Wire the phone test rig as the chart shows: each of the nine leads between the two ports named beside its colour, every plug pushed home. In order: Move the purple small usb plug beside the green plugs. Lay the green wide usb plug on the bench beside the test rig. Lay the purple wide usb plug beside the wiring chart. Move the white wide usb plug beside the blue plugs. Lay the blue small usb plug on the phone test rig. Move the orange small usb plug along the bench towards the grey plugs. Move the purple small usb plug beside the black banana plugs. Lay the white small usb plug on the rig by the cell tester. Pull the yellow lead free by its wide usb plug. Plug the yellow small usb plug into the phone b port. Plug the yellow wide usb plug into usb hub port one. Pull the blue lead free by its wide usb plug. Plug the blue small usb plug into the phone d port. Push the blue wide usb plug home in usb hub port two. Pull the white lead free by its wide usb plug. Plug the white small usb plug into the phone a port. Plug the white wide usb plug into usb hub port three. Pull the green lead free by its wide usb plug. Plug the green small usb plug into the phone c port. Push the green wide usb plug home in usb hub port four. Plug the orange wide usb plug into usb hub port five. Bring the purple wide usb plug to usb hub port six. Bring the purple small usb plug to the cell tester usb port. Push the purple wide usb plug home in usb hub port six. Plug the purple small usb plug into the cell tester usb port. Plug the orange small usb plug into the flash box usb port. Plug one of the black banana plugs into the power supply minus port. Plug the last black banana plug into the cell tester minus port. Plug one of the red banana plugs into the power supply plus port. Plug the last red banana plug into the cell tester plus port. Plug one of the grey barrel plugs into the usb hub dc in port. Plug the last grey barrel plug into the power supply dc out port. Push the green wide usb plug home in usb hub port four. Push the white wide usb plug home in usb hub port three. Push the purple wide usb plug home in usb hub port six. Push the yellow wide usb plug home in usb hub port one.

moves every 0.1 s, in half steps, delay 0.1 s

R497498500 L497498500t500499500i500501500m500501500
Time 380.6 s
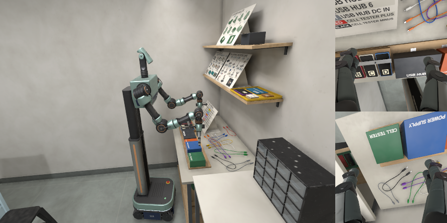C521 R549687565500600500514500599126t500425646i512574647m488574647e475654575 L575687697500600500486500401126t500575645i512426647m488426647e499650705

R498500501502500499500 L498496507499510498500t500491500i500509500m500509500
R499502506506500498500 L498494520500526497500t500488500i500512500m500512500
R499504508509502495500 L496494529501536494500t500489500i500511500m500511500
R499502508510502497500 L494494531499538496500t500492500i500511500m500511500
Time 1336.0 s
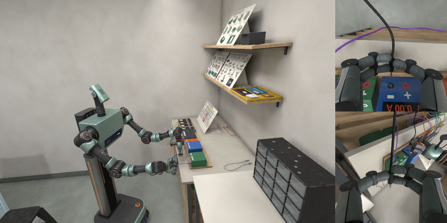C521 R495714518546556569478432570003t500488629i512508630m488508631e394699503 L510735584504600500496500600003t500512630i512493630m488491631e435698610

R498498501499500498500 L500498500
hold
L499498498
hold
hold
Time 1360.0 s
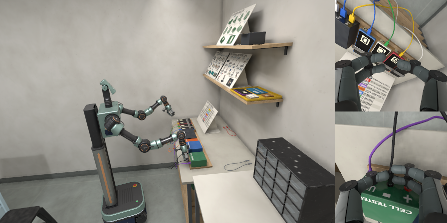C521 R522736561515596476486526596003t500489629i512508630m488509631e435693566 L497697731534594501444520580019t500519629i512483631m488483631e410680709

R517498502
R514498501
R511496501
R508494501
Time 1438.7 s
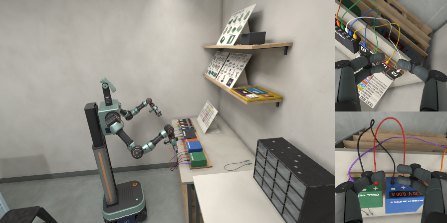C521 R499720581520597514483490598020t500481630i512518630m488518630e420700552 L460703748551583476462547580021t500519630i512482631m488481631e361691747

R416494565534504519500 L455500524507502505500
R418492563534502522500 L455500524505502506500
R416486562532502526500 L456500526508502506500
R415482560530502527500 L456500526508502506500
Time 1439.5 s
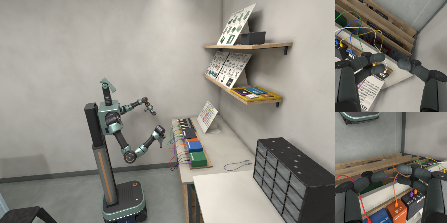C521 R463715608491583555496445583020t500481630i512518630m488518630e407705546 L441704759543589484460534585021t500519630i512482631m488481631e342678760

R413458546526488528500 L456496526509502511500
R414454540526486528500 L455494527510502512500
R416450534525484526500 L455492524510502512500
R421450530522482523500 L461492522510502512500
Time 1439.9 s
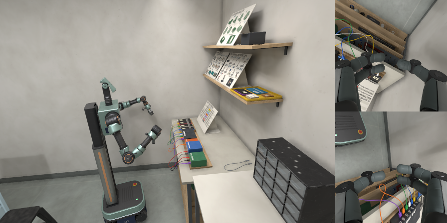C521 R445706619472569567502431572020t500481630i512518630m488518630e402708547 L432703766535593490459525588021t500519630i512482631m488481631e335667764

R450468515514488514500 L475492513
R483486504
R499496498501498502500
hold
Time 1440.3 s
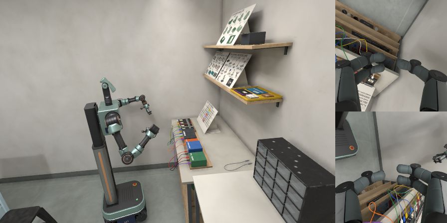C521 R434699623459558570505424565020t500481630i512518630m488518630e400709549 L427703769530595494458518589021t500519630i512482631m488481631e331658767

hold
hold
L496498498
hold
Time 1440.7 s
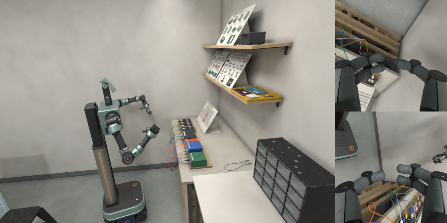C521 R434699623458558570504424565020t500481630i512518630m488518630e401709550 L427703769530595494458519589021t500519630i512482631m488481631e331658767

R499500496
hold
hold
hold
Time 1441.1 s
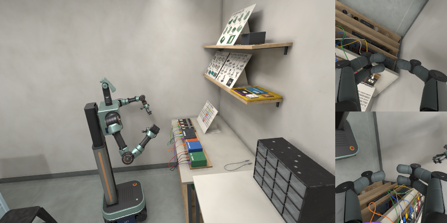C521 R434699623458558570504424565020t500481630i512518630m488518630e401709549 L427703769530595494458518589021t500519630i512482631m488481631e331658767

B501499499
B504495494
B508489486
B513482478
B518476471
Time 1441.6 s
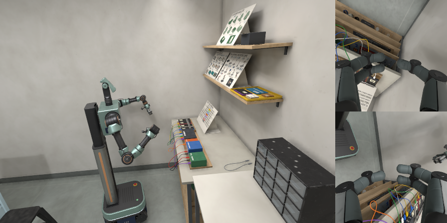C521 R435699620460558571505424565020t500481630i512518630m488518630e401709547 L431703767530595493460519590021t500519630i512482631m488481631e335658765

B522470464
B525465457
B528460451
R497498497 B531456446
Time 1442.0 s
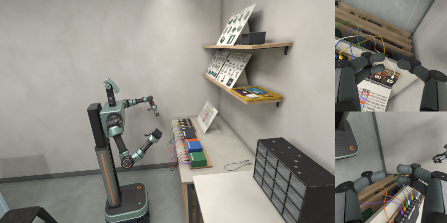C521 R446699601467558574512424564020t500481630i512518630m488518630e404709532 L456703747529595491469519593021t500519630i512482631m488481631e361658756

B534451440
B537447435
B538445433
B540441429
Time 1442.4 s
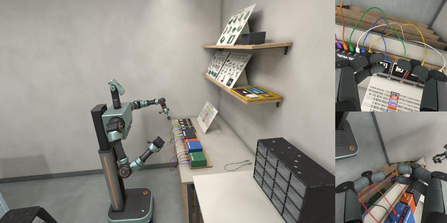C521 R458699568480558579523424561020t500481630i512518630m488518630e405709507 L493703710527595486485519597021t500519630i512482631m488481631e400658735

B541439427
B541439426
B541439425
B541439426
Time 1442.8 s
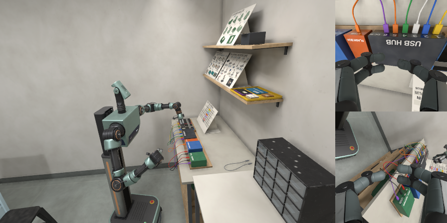C521 R465699523497558581535424555020t500481630i512518630m488518630e400709475 L530703655523595480506519598021t500519630i512482631m488481631e444658699

L493496504500500500500 B542438425
B541439427
L498496494 B538443431
B538444432
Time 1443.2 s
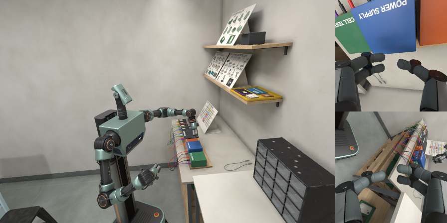C521 R463699479515558580546424546020t500481630i512518630m488518630e389709446 L554703593518596476527518595021t500520630i512482631m488481631e480658655

B535450438
B533453442
B529458449
B527462453
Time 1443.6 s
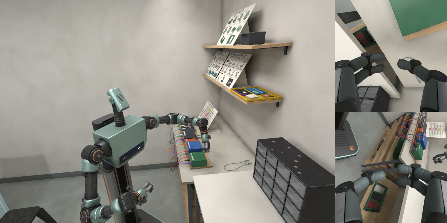C521 R452699441530558576554424537020t500481630i512518630m488518630e374709422 L563703536513596474544518588021t500519630i512482631m488481631e503659611

B524467459
B520473466
B515479474
B511485481
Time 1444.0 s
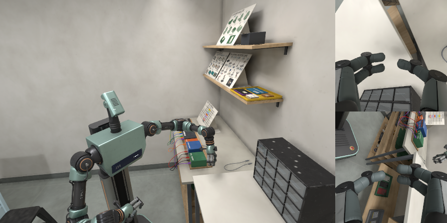C521 R442699417539558572558424530020t500481630i512518630m488518630e362709408 L564703498510596472555518582021t500519630i512482631m488481631e513659580

B507491488
B504498495
L499500506 B508508499
B517521501
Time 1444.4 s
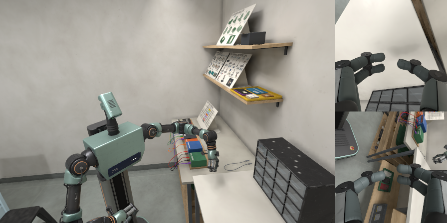C521 R438699410542558570559424527020t500481630i512518630m488518630e358709404 L563702486509596472558518580021t500519630i512482631m488481631e515659569

B526531500
B529535500
B527531500
B517520500
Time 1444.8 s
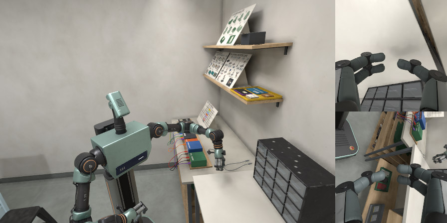C521 R452699411542558570559424527020t500481630i512518630m488518630e372709406 L577703488509595471558518580021t500519630i512482631m488481631e529659570

hold
B500500500
B500499500
B501501500
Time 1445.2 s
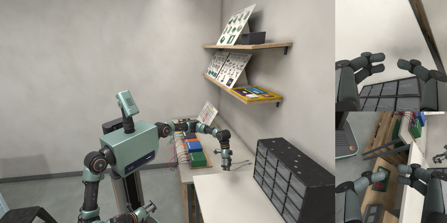C521 R459699412541558570559424528020t500481630i512518630m488518630e378709406 L584703488509595471558518579021t500519630i512482631m488481631e536658572

B502503500
B504505500
B504505500
B504505500
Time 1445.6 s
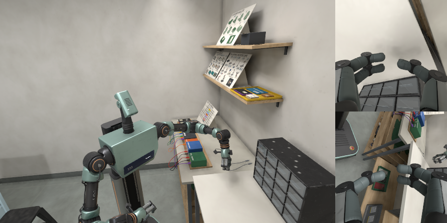C521 R461699412541558570559424527020t500481630i512518630m488518630e381709406 L586703488509595471558519579021t500519630i512482631m488481631e537659571

B504505500
B505506500
B506506500
B506507500
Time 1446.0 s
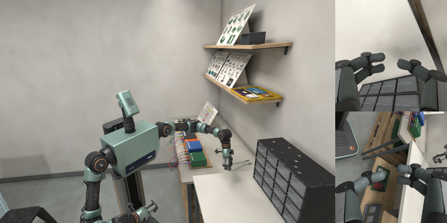C521 R463699412542558570559424528020t500481630i512518630m488518630e383709406 L588702489509595472558518579021t500519630i512482631m488481631e540659571

B506508500
B506508500
B507508500
B507508500
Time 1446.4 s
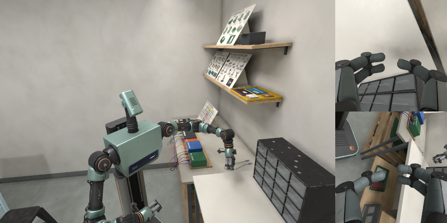C521 R467699413542558570559424528020t500481630i512518630m488518630e387709407 L592703489509595471558518579021t500519630i512482631m488481631e544659572

B507508500
B507508500
B508509500
B507509500
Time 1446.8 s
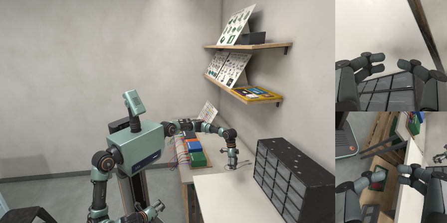C521 R472699413541558570559424528020t500481630i512518630m488518630e392709407 L597703489509595471558518579021t500519630i512482631m488481631e549659572

B507508500
B507508500
B507508500
B506508500
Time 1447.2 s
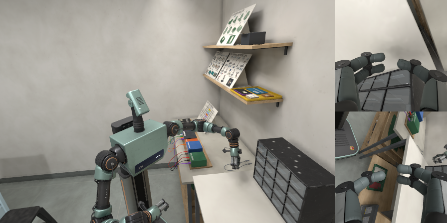C521 R477699413542558570559424528020t500481630i512518630m488518630e397709407 L602703490509595471558518579021t500519630i512482631m488481631e554659572

B506507500
B506507500
B506507500
B505506500
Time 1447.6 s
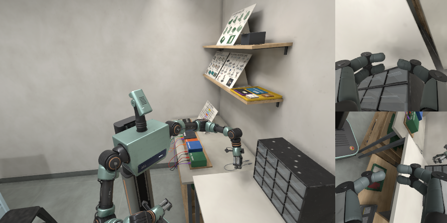C521 R481699414542558570559424528020t500481630i512518630m488518630e401709408 L606703490509595471558518579021t500519630i512482631m488481631e558659573

B505505500
B504505500
B503504500
B503504500
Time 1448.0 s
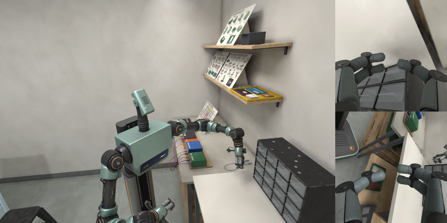C521 R484699414542558570559424528020t500481630i512518630m488518630e404709408 L609703490509595471558518579021t500519630i512482631m488481631e561659573

hold
B502502500
hold
hold
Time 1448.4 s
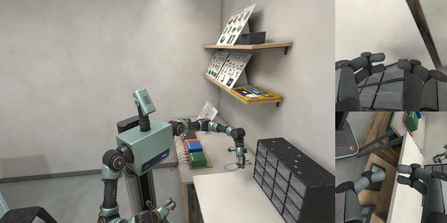C521 R485699414541558570559424528020t500481630i512518630m488518630e405709408 L610703490509595471558518579021t500519630i512482631m488481631e562659573

hold
hold
hold
hold
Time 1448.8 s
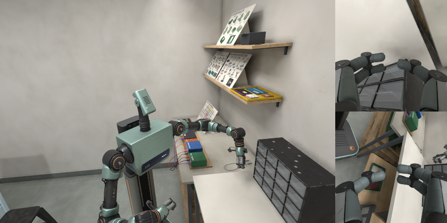C521 R485699414542558570559424528020t500481630i512518630m488518630e405709408 L610703490509595471558518579021t500519630i512482631m488481631e562659573

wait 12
L524512532505488503500
L551526564512478505500
L563534582514472507500
L562532581511470507500
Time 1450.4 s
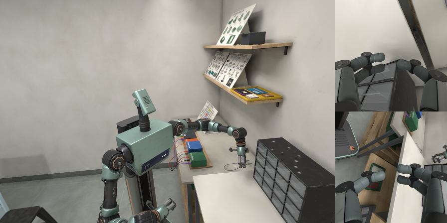C521 R485699414542558570559424528020t500481630i512518630m488518630e405709408 L616706497509597476551516585021t500519630i512482631m488481631e562659573

L559530584509468508500
L555530585506468508500
L553530586505468506500
L553528586504466505500
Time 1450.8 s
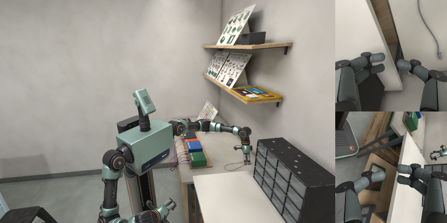C521 R485699414542558570559424528020t500481630i512518630m488518630e405709408 L629713514507598484530513595021t500519630i512482631m488481631e562660573

L553528589501464504500
L550528588500464503500
L549528590500464500500
L551528590499464496500
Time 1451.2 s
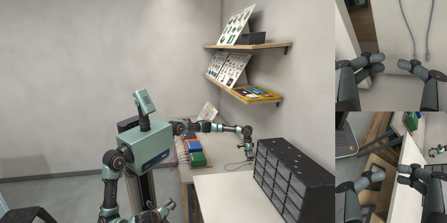C521 R486699414542558570559424528020t500481630i512518630m488518630e405709408 L641720533506599486504514599021t500519630i512482631m488481631e563662571

L550528588499468493500
L545524582502472490500
L528514552504484492500
hold
